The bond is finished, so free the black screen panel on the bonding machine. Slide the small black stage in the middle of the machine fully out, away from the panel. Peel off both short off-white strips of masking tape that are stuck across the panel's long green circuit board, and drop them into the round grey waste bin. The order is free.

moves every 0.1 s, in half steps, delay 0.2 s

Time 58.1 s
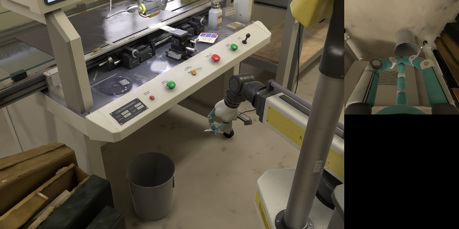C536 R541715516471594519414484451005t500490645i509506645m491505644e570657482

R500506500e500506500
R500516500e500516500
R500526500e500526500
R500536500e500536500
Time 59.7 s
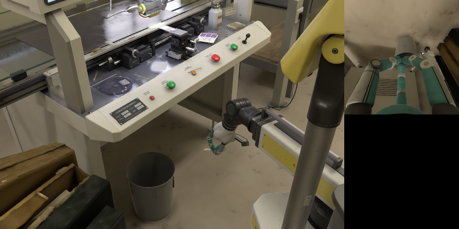C536 R541742516473594518414485451005t500490645i509506645m491505644e569684483

R500558500e500548500
R500560500e498548502
R500558500e500548500
R500558500e500548500
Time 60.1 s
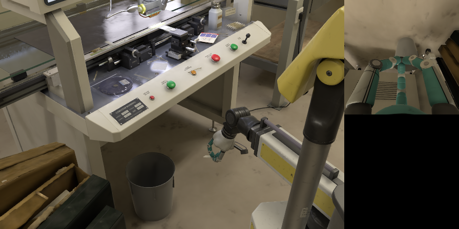C536 R541752516472594518414484451005t500490645i509506645m491505644e569694483

R500560500e500548500
R500560500e498548502
R500558500e500548500
R500556500e500548500
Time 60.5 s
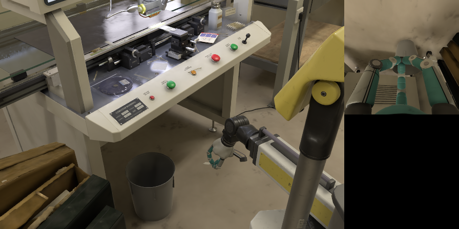C536 R541762516473594518414484451005t500490645i509506645m491505644e569704483

R500552500e502548498
R500544500e505548497
R500534500e505536497
R500518500e502520498
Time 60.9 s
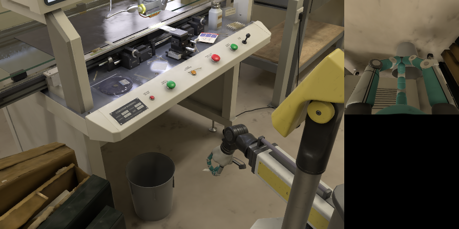C536 R541771516472594519414484451005t500490645i509506645m491505644e569714482

R500506500
hold
hold
hold
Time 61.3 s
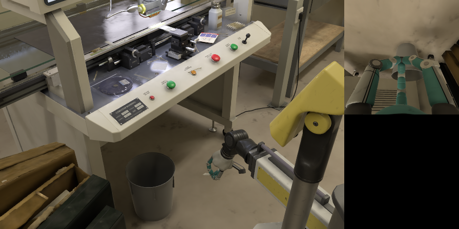C536 R541776516471594519414484451005t500490645i509506645m491505644e570718482

R493500503
R483500508
R466500515502502502500
R451498521
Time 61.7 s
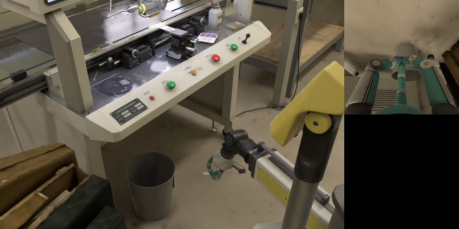C536 R540776516471594519414484451005t500490645i509506645m491505644e570718482

R431496529503502505500
R414494536503500505500
R403494541503500507500
R399494542503502507500
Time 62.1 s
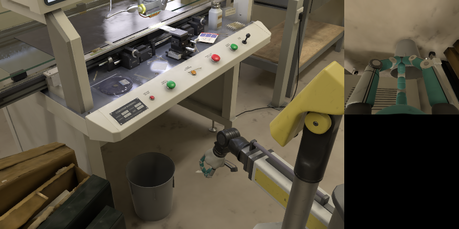C536 R531776520470593521414483452005t500490645i509506645m491505644e562718486

R397494542503502507500
R397494542505502507500
R397494544505502507500
R399494542505502507500
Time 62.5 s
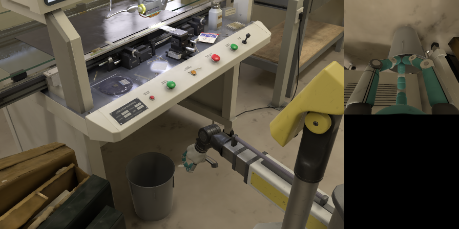C536 R511775528467591523414481452005t500490645i509506645m491505644e546718494

R401494541503502507500
R408492539503500507500
R421494533503500505500
R438494528503500505500
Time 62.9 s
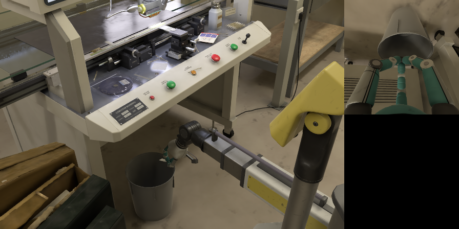C536 R490773537463589526414479453005t500490645i509506645m491505644e529719501

R457496516
R474496510
R487498504
hold
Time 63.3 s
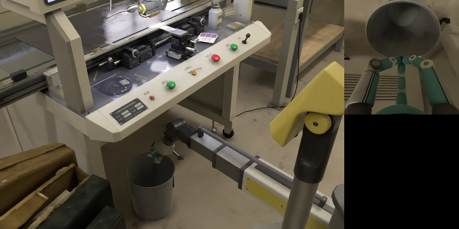C536 R477772543461588528415477452005t500490645i509506645m491505644e517718507

hold
R502500500
hold
hold
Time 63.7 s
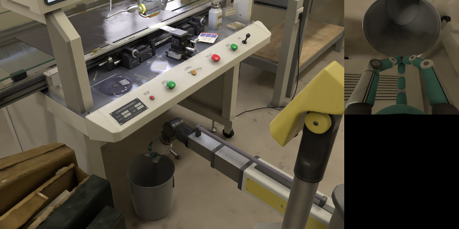C536 R475772543461588528415477452005t500490645i509506645m491505644e516718507

hold
Rt500498500i502500501m498502501
Rt500494501i505502502m495503502
Rt500492501i507504502m493504502
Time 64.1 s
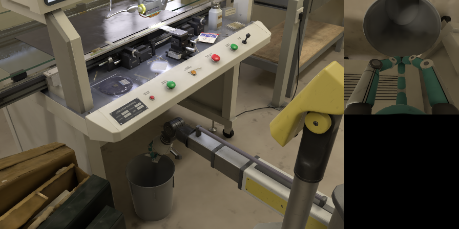C536 R475772543461588528415477452005t500490645i509506645m491505644e516718507

Rt500492502i507505502
Rt500495501
Rt500497500i502501500
hold
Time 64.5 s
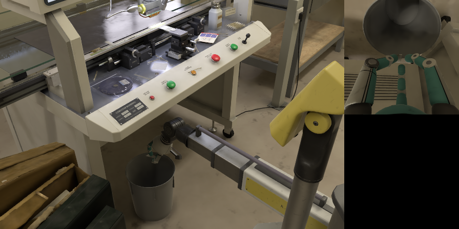C536 R475772543461588528415477452020t500481647i516509647m485509646e516718507

hold
hold
hold
Rt500501500
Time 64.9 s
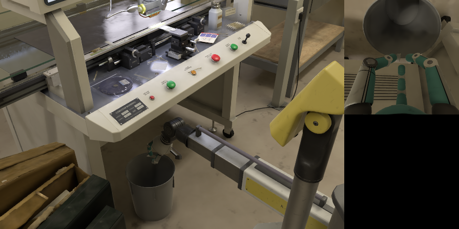C536 R475772543461588528415477452023t500479647i517509647m484509646e516718507

hold
Rt500501500
Rt500501500
hold
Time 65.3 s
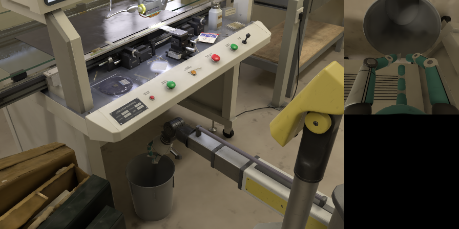C536 R475772543461588528415477452023t500480647i517509647m484509646e516718507

hold
hold
hold
hold
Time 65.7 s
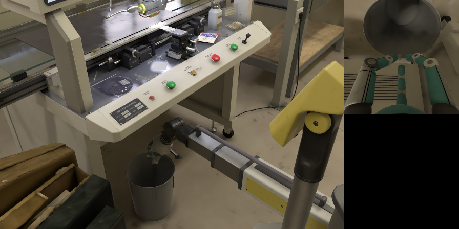C536 R475772543461588528415477452022t500481646i517509647m484509646e516718507

hold
hold
hold
hold
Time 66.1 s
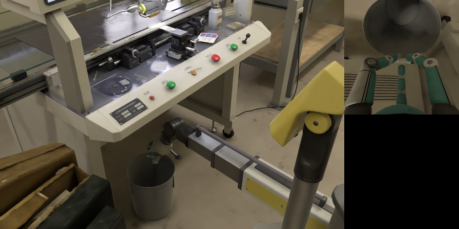C536 R475772543461588528415477452022t500481646i517509647m484509646e516718507

hold
R500510500e500510498
R500524500e500526498
R500544500e498540500
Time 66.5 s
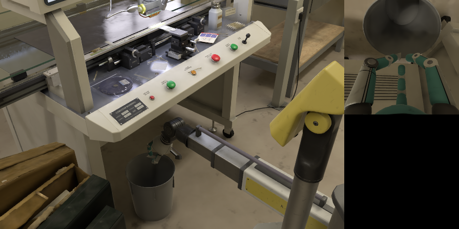C536 R475772543461588528415477452022t500481646i517509647m484509646e516718507

R500556500e496546501
R500562500e493550503
R500560500502502502500e496548501
R500558500e498548500
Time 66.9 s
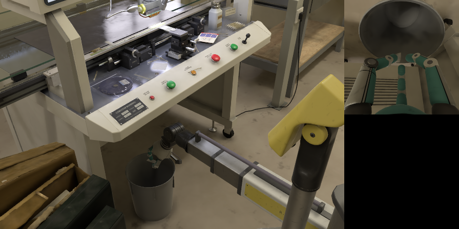C536 R475781543462588527415478452022t500481646i517509647m484509646e516725507

R500554500e500548500
R500546500e507548497
R500528500e507532497
hold
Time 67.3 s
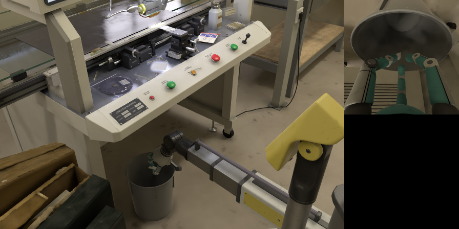C536 R475791543462588528414478453022t500481646i517509647m484509646e515735507

hold
hold
hold
hold
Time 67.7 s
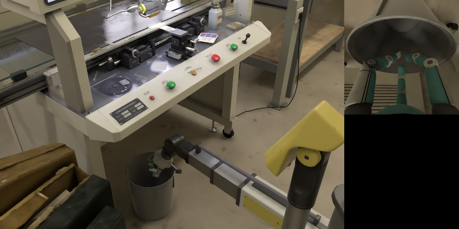C536 R475793543461587529415477453022t500481646i517509647m484509646e516739507

hold
hold
hold
hold
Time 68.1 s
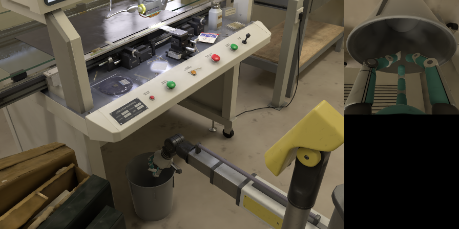C536 R475793543461587529415477453022t500481646i517509647m484509646e516739507

hold
hold
hold
hold
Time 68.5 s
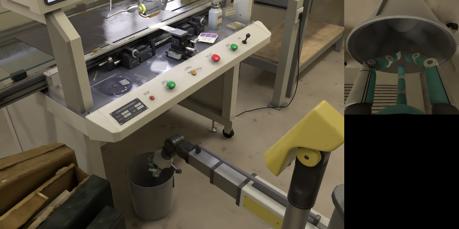C536 R475793543461587529415477453022t500481646i517509647m484509646e516739507

hold
R497498506502500502500
R492494513503500505500
R482486528508500511500
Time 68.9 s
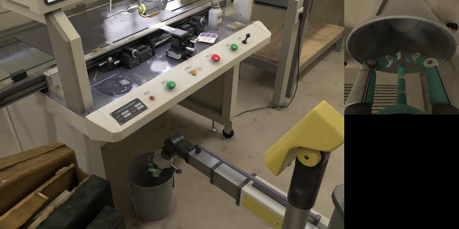C536 R475793543461587529415477453022t500481646i517509647m484509646e516739507

R474478541512500516500
R466472552514500518500
R462472555514500518500
R458478557510500514500
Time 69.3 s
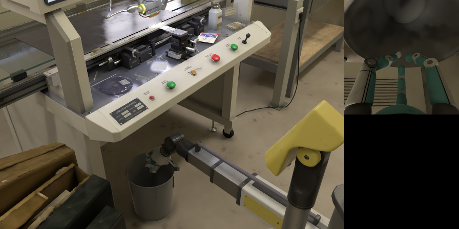C536 R471790550454582534417473451022t500481646i517509647m484509646e516739509

R460486555507500509500
R463496547502500502500
R470502538
R480508525497500495500
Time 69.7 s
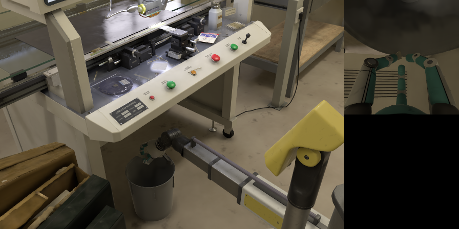C536 R463786561447576538419469450022t500481646i517509647m484509646e512739517

R490512515493500491500
R495518505490500486500
R498522502488500484500
R498526500488500482500
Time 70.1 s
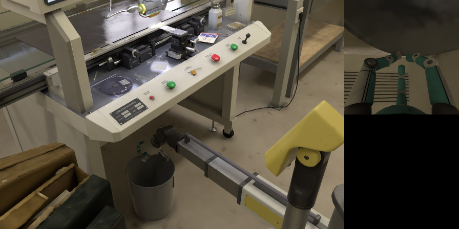C536 R459788565451579536418471451022t500481646i517509647m484509646e506739523

R498524500488500482500
R498522502488500484500
R498520502488500484500
R498518502488498484500
